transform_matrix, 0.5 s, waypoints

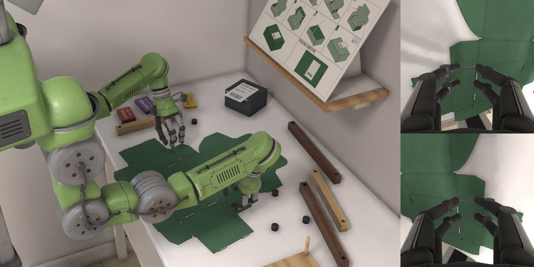R 549 -162 52, 0 38 -92, 1 -92 -38, 26, tips 18 -21 146, 18 21 146, -18 21 146, -18 -21 146. L 546 169 52, 0 -38 -92, 1 -92 38, 27, tips 18 22 147, 18 -21 146, -18 -21 146, -18 21 146. Base. Camera -194 -1049 1125, 46 66 -59, 82 -57 0
right matrix: 1.000 0.013 -0.004 0.549 0.014 -0.923 0.384 -0.162 0.002 -0.384 -0.923 0.052; gripper: 0.026; thumb: 0.018 -0.021 0.146; index: 0.018 0.021 0.146; middle: -0.018 0.021 0.146; ring: -0.018 -0.021 0.146
left matrix: 1.000 0.009 0.003 0.546 0.009 -0.925 -0.380 0.169 0.000 0.380 -0.925 0.052; gripper: 0.027; thumb: 0.018 0.022 0.147; index: 0.018 -0.021 0.146; middle: -0.018 -0.021 0.146; ring: -0.018 0.021 0.146
base: 0.000 0.000 0.000

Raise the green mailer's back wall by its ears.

right matrix: 1.000 0.011 -0.003 0.575 0.011 -0.848 0.529 -0.182 0.004 -0.529 -0.848 0.055; gripper: 0.028; thumb: 0.018 -0.022 0.147; index: 0.018 0.022 0.147; middle: -0.018 0.022 0.147; ring: -0.018 -0.022 0.146
left matrix: 1.000 0.006 0.006 0.572 0.008 -0.849 -0.528 0.190 0.002 0.528 -0.849 0.056; gripper: 0.028; index: 0.018 -0.022 0.147; middle: -0.018 -0.022 0.146; ring: -0.018 0.022 0.147
